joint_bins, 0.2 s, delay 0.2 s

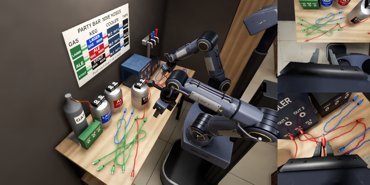R joints -49 41 -68 115 29 20 -4, 488 -282 925, 39 -20 -90, -48 -88 -1, 14. L joints -11 -27 -8 107 -23 85 -5, 276 330 1163, 26 -2 -97, -9 -100 0, 31. Torso joints 498. Base. Camera 106 814 1759, 36 -64 -68, -86 -50 1

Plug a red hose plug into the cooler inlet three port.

169 130 170 116 123 117 98 0 128 128 128 128 128 128 128 71 128 128 128 128
